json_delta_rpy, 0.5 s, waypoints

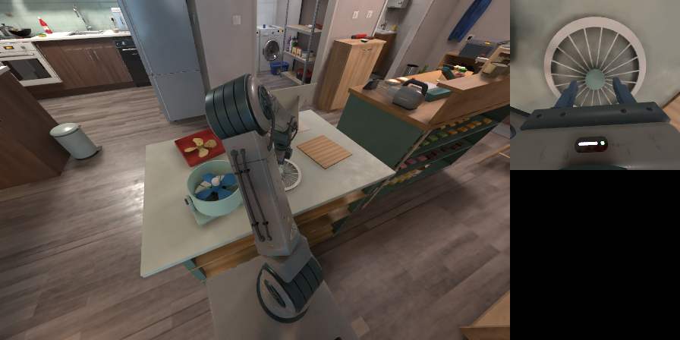R 465 -190 47, 0 -1 -100, 65 -76 1, 66. Base. Head -22 46. Camera -2 120 600, 64 -26 -72, -38 -93 0

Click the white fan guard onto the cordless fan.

{"arm": {"position": {"x": 0.1, "y": -0.4, "z": -21.0}, "rotation": {"roll": 0.0, "pitch": -0.1, "yaw": 0.0}}}
